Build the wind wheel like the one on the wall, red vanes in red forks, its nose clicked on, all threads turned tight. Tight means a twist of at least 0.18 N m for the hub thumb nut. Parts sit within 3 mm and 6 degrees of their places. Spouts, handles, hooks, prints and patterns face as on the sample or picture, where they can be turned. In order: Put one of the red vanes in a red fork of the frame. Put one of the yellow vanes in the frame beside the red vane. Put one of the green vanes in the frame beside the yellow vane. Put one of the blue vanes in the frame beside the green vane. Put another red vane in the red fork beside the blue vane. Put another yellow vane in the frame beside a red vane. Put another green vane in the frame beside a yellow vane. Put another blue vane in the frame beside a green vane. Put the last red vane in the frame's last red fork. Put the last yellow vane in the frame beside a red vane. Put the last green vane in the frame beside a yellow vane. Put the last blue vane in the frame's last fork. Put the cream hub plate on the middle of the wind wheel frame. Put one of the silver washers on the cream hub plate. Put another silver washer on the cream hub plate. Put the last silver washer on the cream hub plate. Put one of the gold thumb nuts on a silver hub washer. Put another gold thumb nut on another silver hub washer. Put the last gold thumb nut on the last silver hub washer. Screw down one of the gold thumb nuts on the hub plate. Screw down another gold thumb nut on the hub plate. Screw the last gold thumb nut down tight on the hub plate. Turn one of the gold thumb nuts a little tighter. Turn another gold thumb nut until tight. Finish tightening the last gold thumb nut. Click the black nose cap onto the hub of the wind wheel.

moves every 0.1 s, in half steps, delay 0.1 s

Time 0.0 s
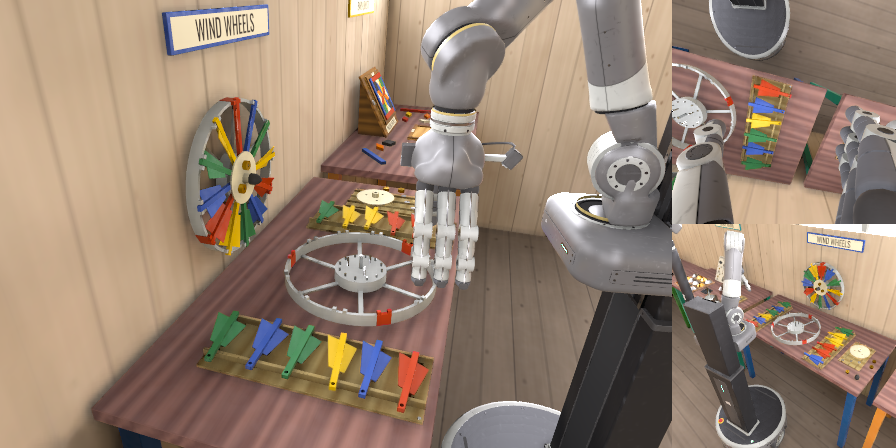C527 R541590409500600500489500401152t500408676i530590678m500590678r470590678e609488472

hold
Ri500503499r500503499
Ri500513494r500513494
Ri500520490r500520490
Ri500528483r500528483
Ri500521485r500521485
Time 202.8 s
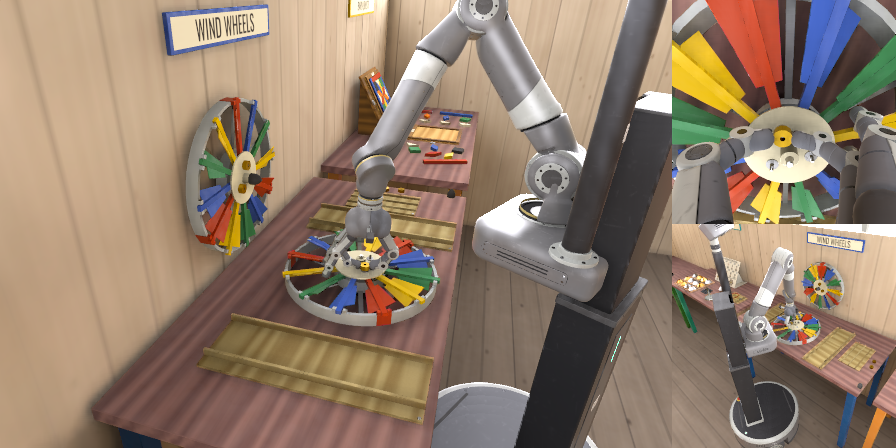C527 R522665507497600501400497508020t500476657i530595676m500519660r470599675e577515525

hold
Rt500503499m500495498
Rt500499500m500499500
R502496501t500498500m500501500
Rt500497500m500503500
Rt500496500m500503499
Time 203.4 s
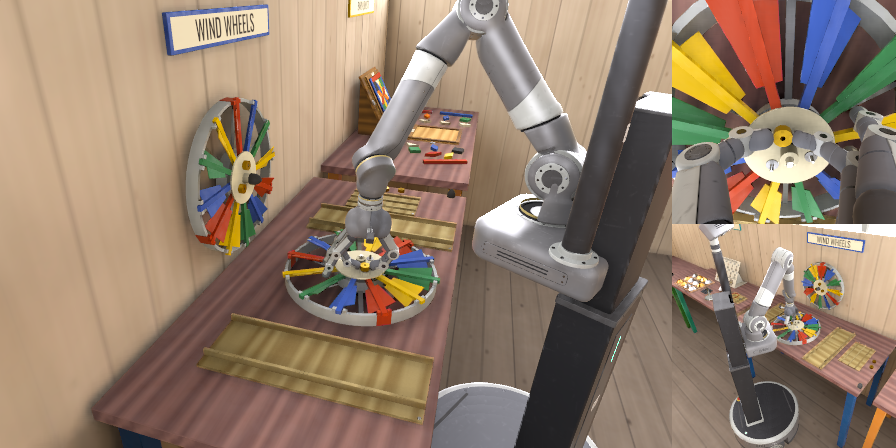C527 R522665507497600501400497508022t500475658i530595676m500520661r470599675e577514525

Rt500496500i500509496m500506499r500507496
Rt500498500i500517491r500514491
Ri500521487m500503500r500519487
R500498500t500499500i500518487m500502500r500515490
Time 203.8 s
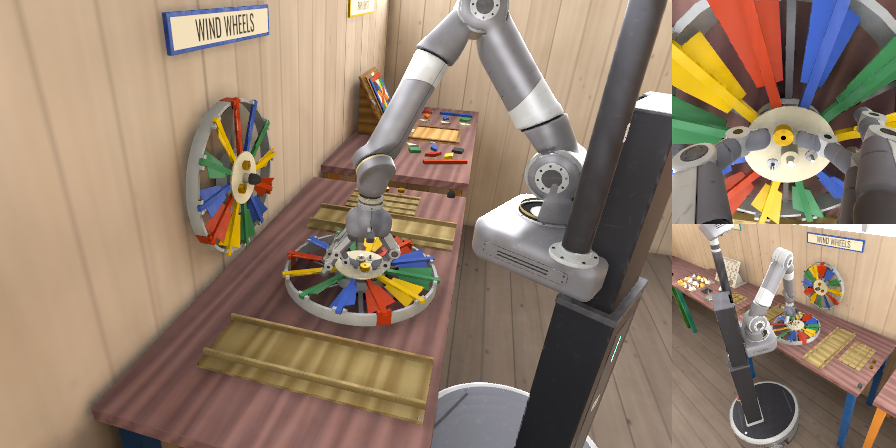C527 R523665507497600501400497508031t500471657i530603673m500526660r470605672e578514525

R500486500i500512491r500512491
R499472502i500508493r500507494
R502458508i500505496r500504496
R504452521500502500500i500503497
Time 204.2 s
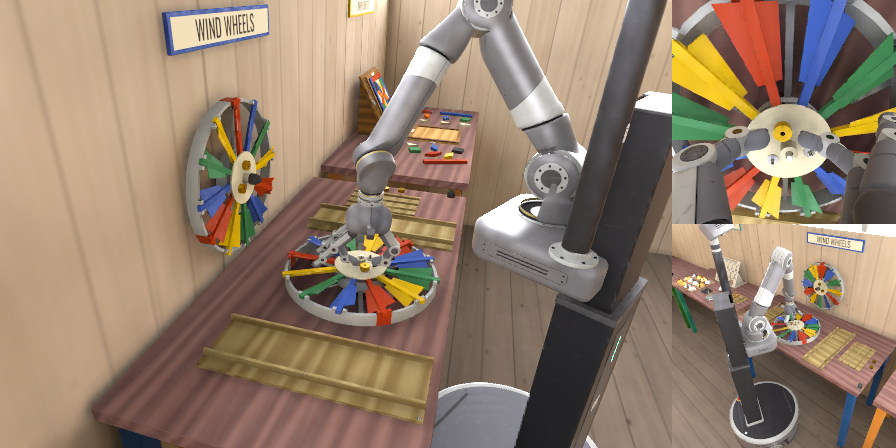C527 R522662507497600501400497508034t500471657i530621660m500527660r470622659e580513524

R510460547498506499500
R512472571498508499500r500501499
R516486590500510500500i500504496
R518496598500510500500i500505496
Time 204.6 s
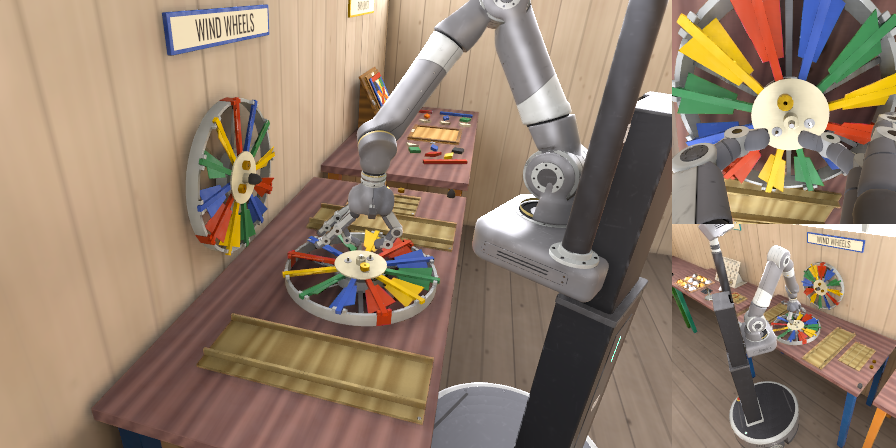C527 R524653517497600500401497511034t500470657i530621661m500528660r470624657e590508526

R519500603500510500500
R518500605501512498500
R519500603501512498500i500501499
R518500600500510500500
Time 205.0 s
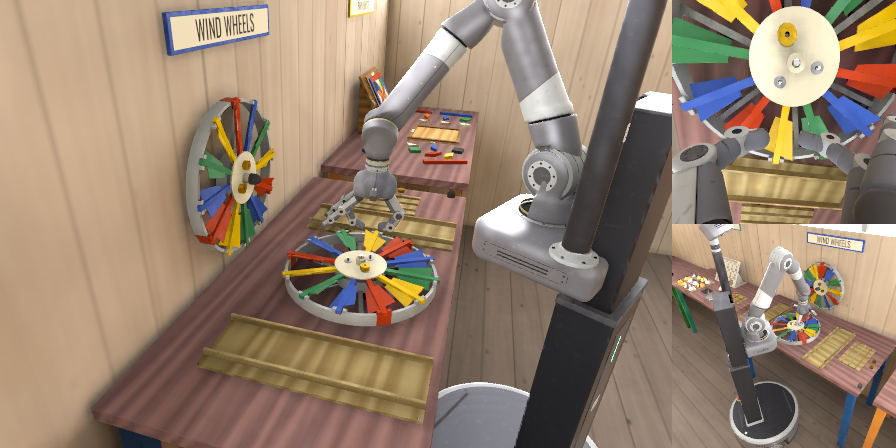C527 R529652539497600500402497520034t500470657i530625657m500528660r470624657e595509533

R517500602500510500500
R519500603500512500500
R519500603502512501500e518516540
R517500602503512499500
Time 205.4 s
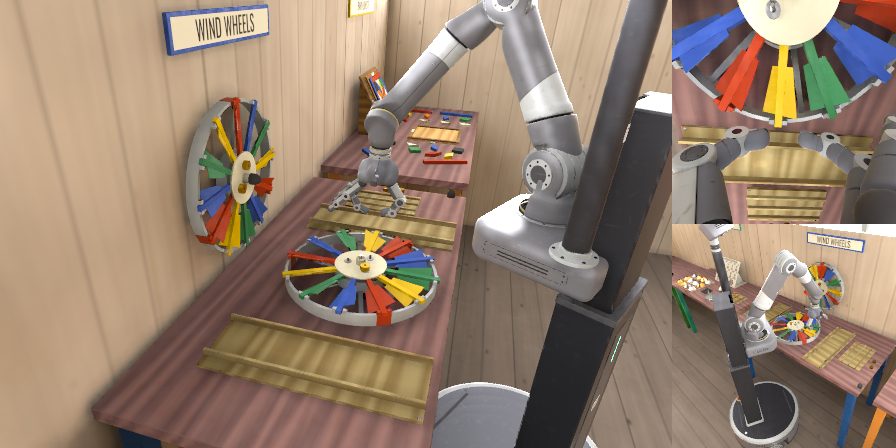C527 R533652562497600500404498528034t500470657i530625657m500528660r470624657e599511541

R517500602501512498500
R517500602500510500500
R519500603502510501500
R518500600502512501500
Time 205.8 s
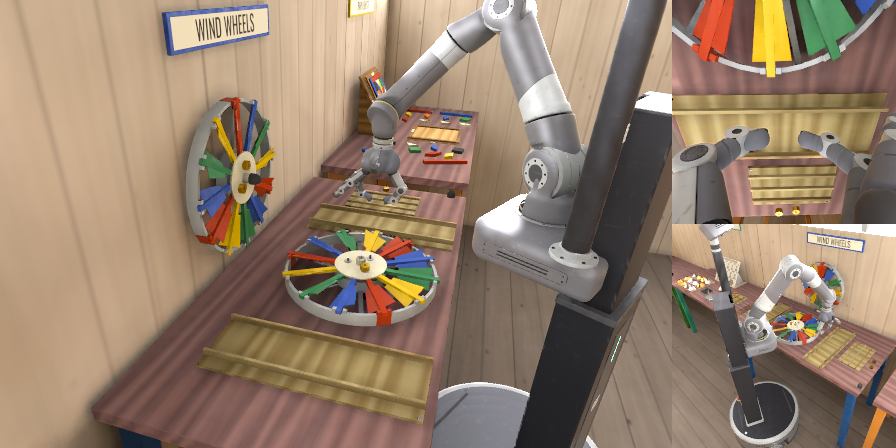C527 R537652585498600500407498536034t500470657i530625657m500528660r470624657e602516551

R518500600502512501500
R517500602503510499500
R519500603501510498500
R517500602500512500500
